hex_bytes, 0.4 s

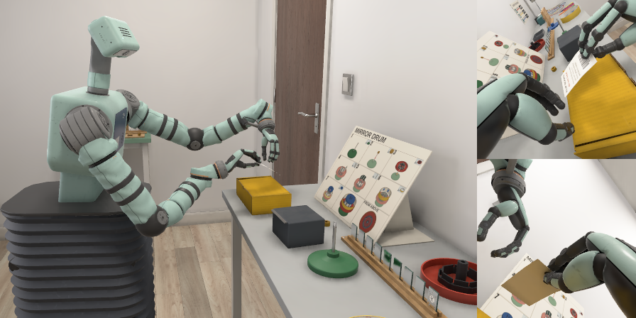R 65 366 1411, 93 31 21, 30 -95 7, 0, tips 13 35 104, 18 43 105, 4 45 105. L 109 376 1510, -13 98 -17, -53 8 84, 22, tips 13 -22 104, 17 -56 105, 3 -56 105. Base. Camera 515, 0 24 97, 100 0 0

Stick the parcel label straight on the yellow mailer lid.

8066FD810801813892FFF80C7F98028008008008047ED7F984D76187780D8007C9BAA800800800800800800800800800800800800
